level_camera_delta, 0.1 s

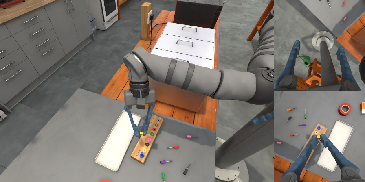R 12 489 235, 3 88 -47, -98 -7 -20, 8. L 370 370 143, 0 100 0, -19 0 98, 124. Camera 607, 0 75 66, 100 0 0

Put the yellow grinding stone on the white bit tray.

R486502525521495507492 L500500500
